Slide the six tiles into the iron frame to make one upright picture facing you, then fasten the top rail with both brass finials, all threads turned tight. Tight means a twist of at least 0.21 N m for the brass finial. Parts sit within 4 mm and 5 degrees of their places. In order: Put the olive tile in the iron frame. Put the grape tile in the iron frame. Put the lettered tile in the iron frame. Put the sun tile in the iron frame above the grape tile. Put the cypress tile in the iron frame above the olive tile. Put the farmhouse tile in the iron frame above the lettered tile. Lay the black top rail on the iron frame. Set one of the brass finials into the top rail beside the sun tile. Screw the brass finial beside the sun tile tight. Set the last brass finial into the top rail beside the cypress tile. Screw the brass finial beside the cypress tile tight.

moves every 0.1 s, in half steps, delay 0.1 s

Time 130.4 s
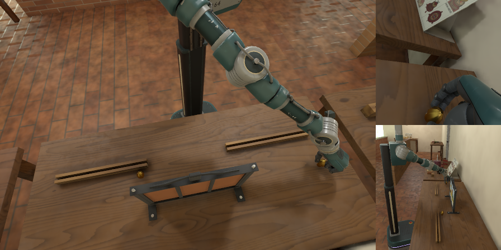C561 R623684310500600500588500453021t515527624i523563625m507563625r490540560l479540554e532602352

R460436497502484500500
R445422492500478500500r500501498l500501498
R434412491502474500500
R432404489502472500500e408452433
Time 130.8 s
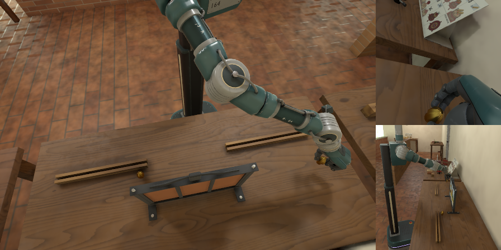C561 R613670308500600499594500465021t515527624i523563625m506563625r490541557l479541552e513597335

R433404487502472500500r499501499l500501499
R435404487500472500500
R434406489502472501500
R431406487502470501500r500502499
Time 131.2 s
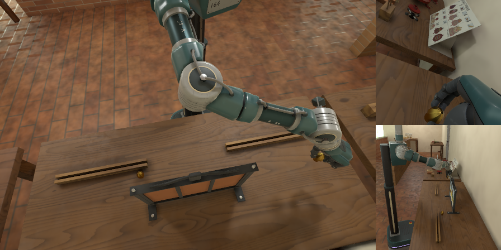C561 R600651305500600499599499484021t515527624i523563625m506563625r490541557l478542551e496587325

R429410486502468501500
R425412485502466500500
R421418486502466500500e435466487
R416422483500464500500
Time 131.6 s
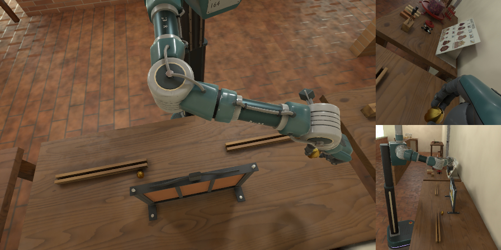C561 R584634302500600500600500506021t515527624i523563625m506563625r490543556l478542551e482581322

R413428481500462500500
R409438480502460500500
R407448481502460501500
R405460481502460501500
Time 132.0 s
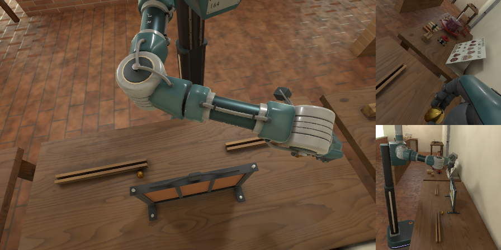C561 R568623298500600499596500528021t515527624i523563625m506563625r490543556l478542551e472577321

R407468481502458500500
R405474481502458500500e466488504
R410476482502460500500e472484503
R426484484500466500500
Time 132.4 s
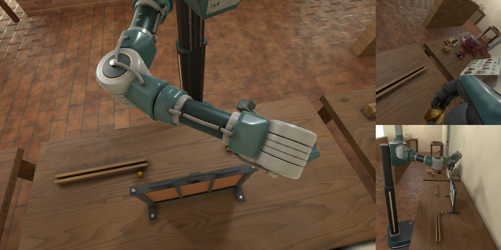C561 R546617294500600500583500556021t515527624i523563625m506563625r490543556l478542551e461574323

R451496491502474500500
R472516496502484500500
R485532499
R494526499
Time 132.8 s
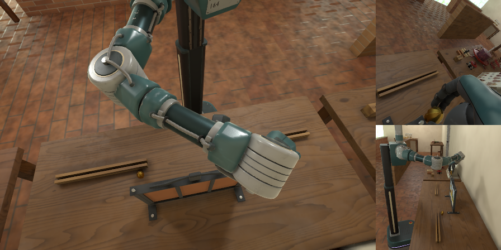C561 R539618292501600500575499566021t515527624i523563625m506563625r490543556l478542551e459575323

Rt500513497
hold
hold
R501498504
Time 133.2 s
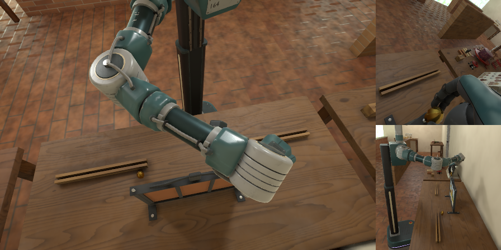C561 R538621292500600501575499566021t515527625i523563625m506563625r490543556l478542551e459576323

hold
R503500503
hold
hold
R501498504
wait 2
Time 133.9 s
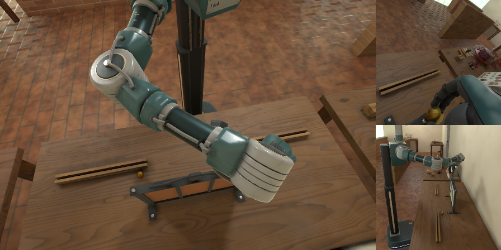C561 R538621292501600501575499566021t515527625i523563625m506563625r490543556l478542551e459577323

R499500502
R498504500
R496506499
R500506500
R502506501
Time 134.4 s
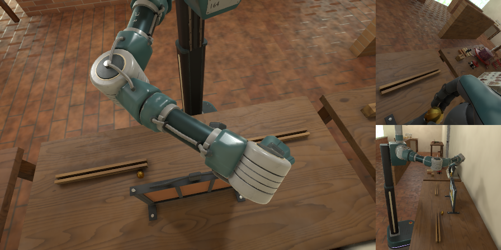C561 R538622291501600501575499566021t515527625i523563625m506563625r490543556l478542551e459577323

R505506503
R503506503
R503506503
R501506504
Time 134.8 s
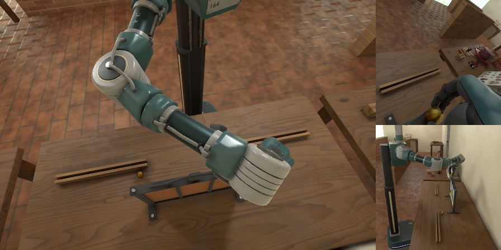C561 R538624291501600501575499566021t515527625i523563625m506563625r490543556l478542551e460578323

R501506504
R501504504
R501504504
R499506504
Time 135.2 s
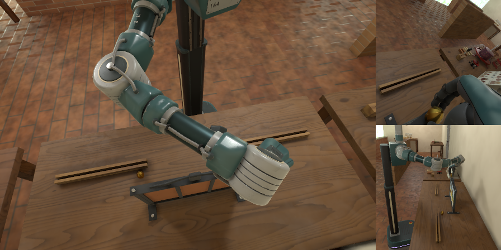C561 R539625291501600501575499566021t515527624i523563625m506563625r490543556l478542551e460578323

R499508504
R500498502
hold
hold
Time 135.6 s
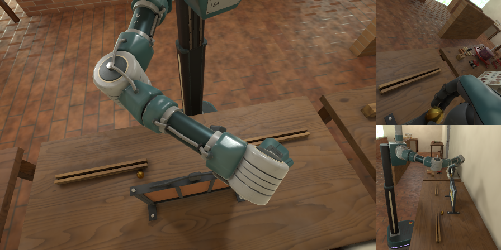C561 R539625291500600501575499566021t515527624i523563625m506563625r490543556l478542551e460578323

hold
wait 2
R499500504498496500500t500507499i500497500m500496499
R499500504498488500500t499500500i500499500m500499500
R499500504500462500500t500499500i500501500m500501500
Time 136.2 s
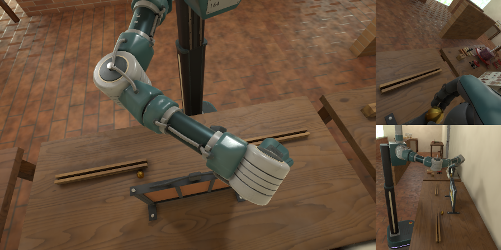C561 R538625291501600500573500568022t515527625i524564626m506564626r490543556l478542551e461578323

R499500504500436502500t500498500i500502500m500502500
R500498502500418502500t500498500i500502500m500502500
R500498502500410500500t500497500i500503500m500502500
R501496504500408500500i500503499m500503499e593480494
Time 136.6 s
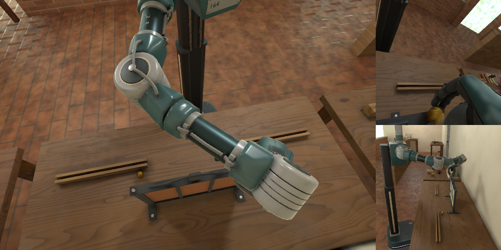C561 R538625291501600500530500595028t514524625i524566625m506567626r490543556l478542551e476577321

R501498504500406502500e588464500
R501496504500406502500i500502500m500503500r500499502l500499501e579446502
R500496502500408502500r500498506l501498505e569440504
R500494502500416500500t501501500m500501500r500499504l500499504
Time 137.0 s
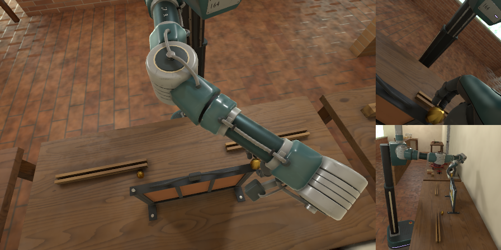C561 R538625291500600501466499594032t514523625i524569625m506570626r490542558l478541553e490568321

R500496502500428500500r500497504l500499503e538456505
R499498502500456500500r500498504l500500502
R501498504498482500500
Rl500500502
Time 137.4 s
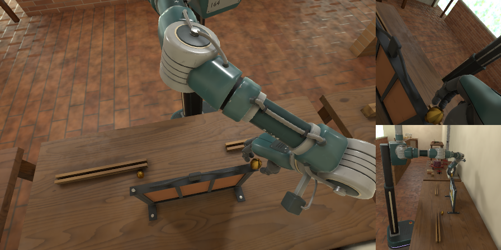C561 R538625291500600500436500577031t515524625i524569625m506570625r490539564l478540556e495562321

Rr500501502
Ri500501500l500500502
R501500504t500506500i500496500m500495500l501499502
R501502504500504500500
R499504504t500506500i500496500m500495500
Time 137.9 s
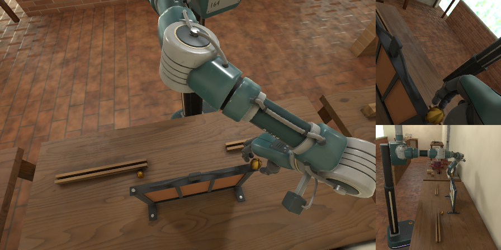C561 R538625291500600500437500577027t515526625i524568625m506568625r490540566l478539559e495562321

R499502504500504500500t500500499i500496500m500495500
R499500504500506500500i500496500m500499500
R499500504500512500500i500495500
R501500504500528500500t500506499i499500500m500498499
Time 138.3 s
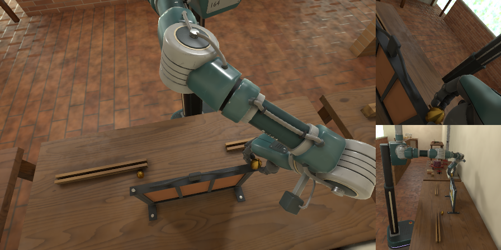C561 R538626291500600500440500580024t515525624i524564625m506565626r490540566l479539559e494563321

R501500504500554500500t501512498i499498499m500495498r500500498l500501498e491506496
R501500504500580500500t501513498i499497499m500494498r500500497l501500497
R499498504498598500500t502512497i499496498m500494498l501500497
R499500506498608500500t502512497i499494498m500493498r500500497l501500498e420512492
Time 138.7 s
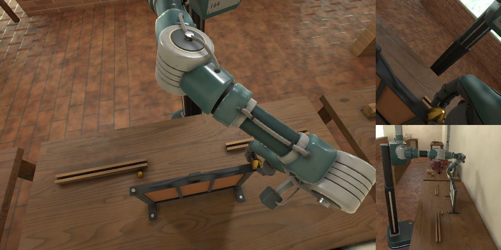C561 R538626291500600500477500597021t514528624i524564626m506565625r490540564l479539557e487564320

R499500506500610500500t502514496m499492497r500500497l500500498
R499500506500612498500i499494498l500500498
R501500504500612498500t503515496r500500497l500500498e387492510
R501500504498612499500l500501498
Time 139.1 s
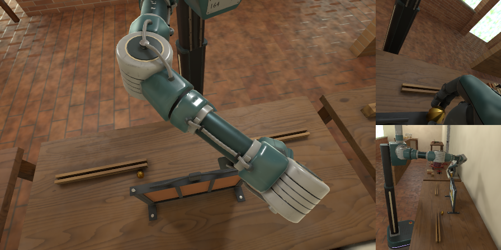C561 R538626291500600500543500590021t514528624i523564625m506564625r490540561l479539555e472565320

R501500504498612499500r500501497l500501498
R501500504498608499500
R501498504500602498500e430470525
R503498503500592498500t502514496i499493498r499501499l500501499
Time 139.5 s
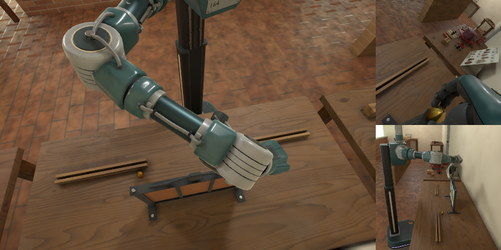C561 R538626291499600500594500535021t515529624i523564625m506565625r490541558l479540552e451562325

R503498503498580499500e469444518
R503498503498570500500
R503498503498564500500r500501499l500501499
R501498504500562500500e497478505
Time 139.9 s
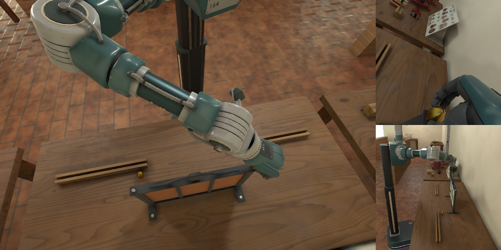C561 R538626291500600500596500473021t515528624i523564625m506564625r490541557l478541552e445550328

R501498504500562500500e494506501
R503498503500564500500e493532497
R502498501498568500500
R502498501498580499500
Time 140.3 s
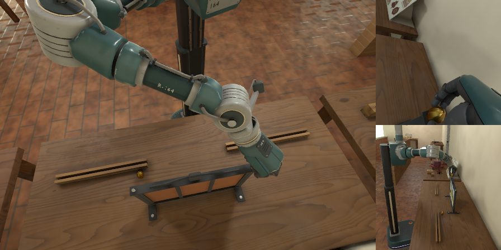C561 R539626291500600501576501435021t515528624i523564625m506564625r490542556l478542551e444553328

R502498501498592500500
R502498501498604500500
R502498500498610500500e586498473
R502496500498612500500
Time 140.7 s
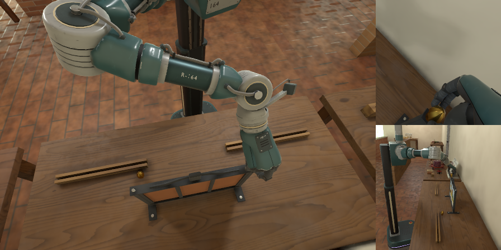C561 R539626291500600500530500405021t515528624i523564625m506564625r490542556l478542551e451554325

R500496500500612500500
R500496500500614500500e597512485
R500496500500614502500
R499496502500614502500e594508496
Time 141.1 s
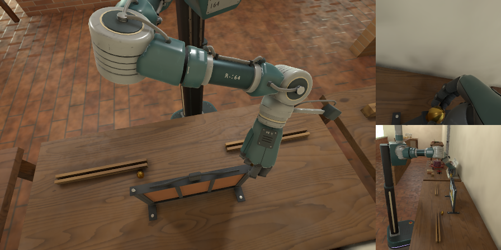C561 R539626291501600500446500416021t514528624i523563625m506564625r490542556l478542551e475556320

R499498502500612502500e591488503
R499496502500612502500e584474509
R499496502500612502500e577476513
R499496502500602500500e562486512
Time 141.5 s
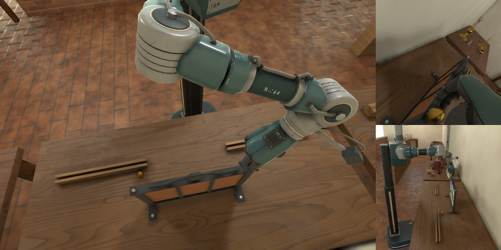C561 R538626291500600500403500477021t514528624i523563625m506564625r490542556l478542551e491553322

R499496504500584500500
R499496504500552500500
R499496504500524500500
hold
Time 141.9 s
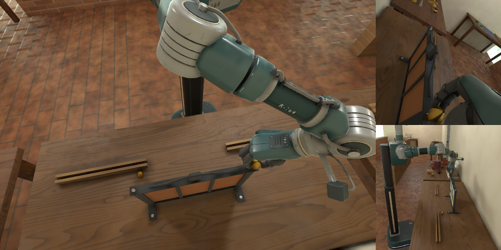C561 R538626291499600500404499526021t514528624i523563625m506564625r490542556l478542551e496554322

hold
R500496502501496498500t503513497i499495499m500494498r500501500
R500496502501486498500t501505499i500498500m500497499
R500496502502462500500t500499500i500501500m500501500r500499500e499482502
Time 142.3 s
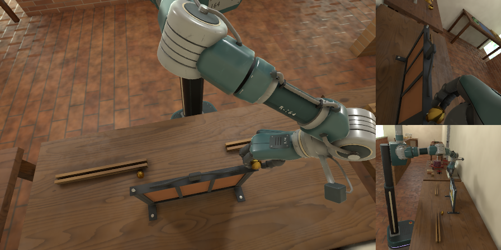C561 R538626291500600500403500526021t514528624i523563625m506564625r490543556l478542551e495553322

R500496502500434500500r500499500
R501498504500410500500t499499500i500502500m500502500
R501498504500396500500t499498500i500503500m500502500
R501498504500390500500t499497500i500503500m500503500e449466500
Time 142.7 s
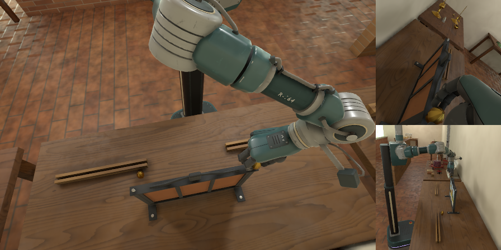C561 R538626291500600500401500486025t515526624i523565625m505566626r490542556l478542551e492549322

R503498503500388500500
R503500505500388500500m500502500e427474503
R501500506500388500500t501500500i500502500m500502500r500498503l500499501e408498501
R501500504500388500500r500499506l501498505
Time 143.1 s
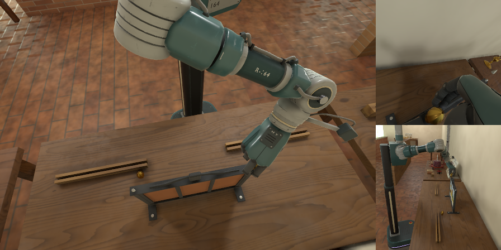C561 R539626291500600500439500421030t514523624i523567625m506569626r490542556l478542551e480542323

R501500504500388500500m501501500r500499505l500498504
R501500504500388500500l501498506e386532515
R501498504502390500500r500500502
R499498502501398498500r500500502l501500504
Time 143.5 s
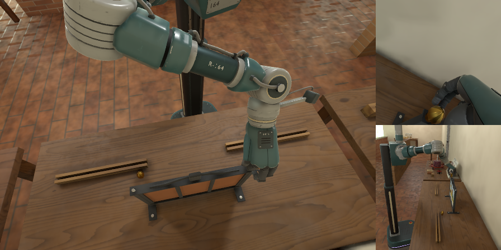C561 R539626291499600500523500403032t515523625i523569625m506570626r490540562l479539557e454547325

R500498502501408498500r500500502l500500502e443504520
R500500502501418498500r500500502
R500500502500428498500i500501501r500500502
R500500500500434498500r500500502
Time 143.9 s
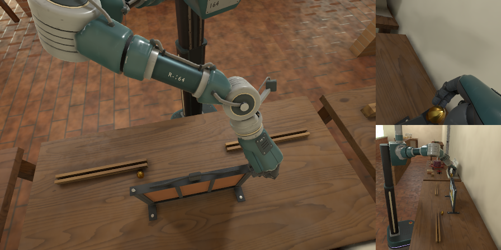C561 R539626291499600500576500435032t515523625i523569625m506570626r490540565l478539559e445547328

R500498500500438500500
R500498500502438500500
R499500504502436500500
R499500504500434500500
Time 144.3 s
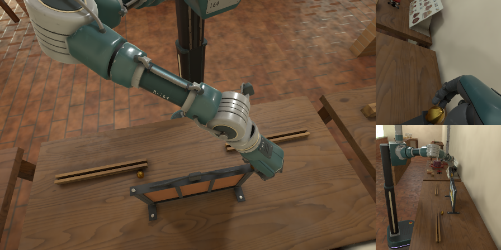C561 R539626291500600500595500468032t515523625i523570626m506570626r490540566l478539559e445550328

R501498504500426500500
R501498504500412500500
R501500504502400500500e566540474
R501500504502392500500
